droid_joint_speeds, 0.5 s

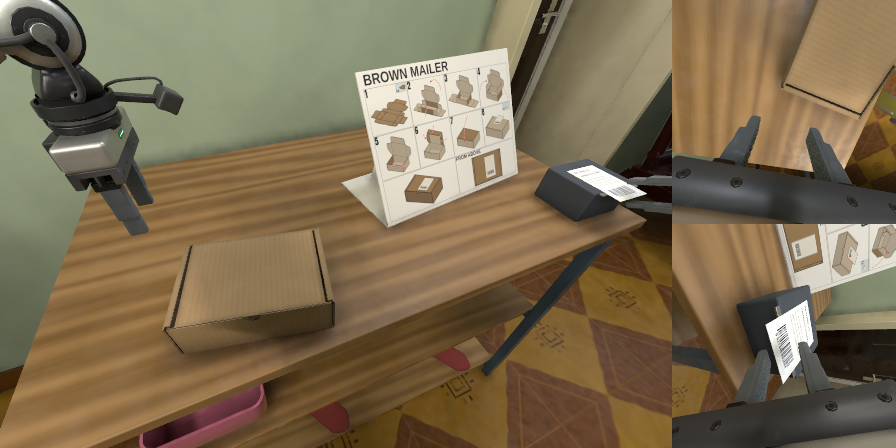R joints 83 70 -104 45 -12 45 -174, 575 -580 85, 82 29 -50, 47 17 87, 34. L joints 124 54 -119 104 -71 86 -26, 430 268 161, 0 0 -100, -94 -34 0, 56. Torso joints 332. Base. Head 0 42. Camera 124 0 412, 74 0 -67, 0 -100 0

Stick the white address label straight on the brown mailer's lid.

[-0.01, -0.02, 0.01, -0.02, 0.00, 0.01, 0.00, 1.00, -0.01, -0.01, 0.00, -0.01, 0.00, 0.00, 0.00, 0.49, 0.000, 0.000, 0.000, 0.000, 0.00, 0.00]
